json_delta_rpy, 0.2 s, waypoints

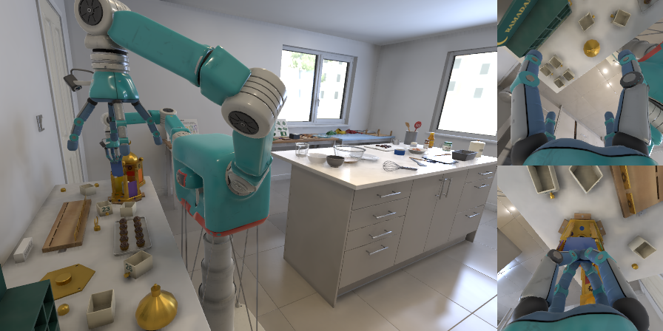R 307 -562 228, -4 3 -100, 18 -98 -3, 2, tips 0 -7 122, 7 0 123, 0 8 122, -8 0 123. L 378 317 483, 0 0 -100, 0 -100 0, 126, tips 0 73 123, 73 0 123, 0 -73 123, -73 0 123. Base. Camera 433 845 577, -54 -80 -27, -83 55 4

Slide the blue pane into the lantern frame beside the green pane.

{"right": {"position": {"x": -2.9, "y": 1.7, "z": -3.7}, "rotation": {"roll": -1.0, "pitch": -1.8, "yaw": 0.0}, "grip": 0.00, "thumb": {"thumb_x": 0.0, "thumb_y": 13.7, "thumb_z": -9.0}, "index": {"index_x": -23.8, "index_y": 0.0, "index_z": -16.4}, "middle": {"middle_x": 0.0, "middle_y": -18.9, "middle_z": -12.9}, "ring": {"ring_x": 22.7, "ring_y": 0.0, "ring_z": -15.5}}, "base": {"forward": 0.1, "left": 0.0, "turn_left": 0.0}}
